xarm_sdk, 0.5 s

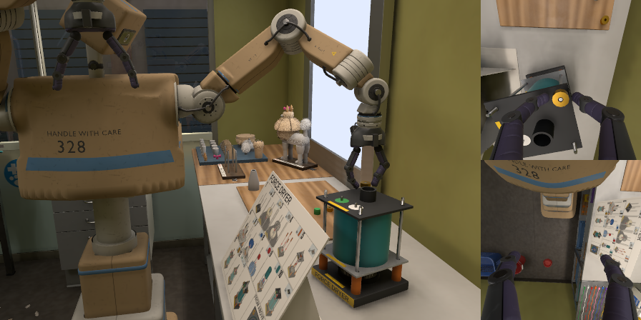R 281 46 524, 0 0 -100, 0 100 0, 126, tips 0 -74 146, 0 74 147. L 200 675 243, 0 0 -100, -7 100 0, 35, tips 0 26 146, 0 -26 147. Base. Camera 1141 190 576, -95 16 -26, 17 99 -2
right.set_servo_cartesian([281.3, 45.8, 524.0, -179.9, 0.1, -180.0])
right.set_gripper_position(850)
right.move_thumb(0.0, -74.4, 146.1)
right.move_index(0.0, 73.6, 146.7)
left.set_servo_cartesian([199.6, 675.4, 243.3, 179.9, 0.3, -176.1])
left.set_gripper_position(239)
left.move_thumb(0.0, 25.8, 145.6)
left.move_index(0.0, -26.2, 146.5)
base.move(0.0, 0.0, 0.0)

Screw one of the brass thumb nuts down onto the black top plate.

right.set_servo_cartesian([281.2, 45.9, 524.0, -179.8, 0.1, -180.0])
left.set_servo_cartesian([200.2, 676.0, 243.1, 179.9, 0.2, -114.0])
left.set_gripper_position(141)
left.move_thumb(0.0, 18.6, 145.6)
left.move_index(0.0, -17.7, 146.5)
base.move(0.0, -0.1, 0.0)
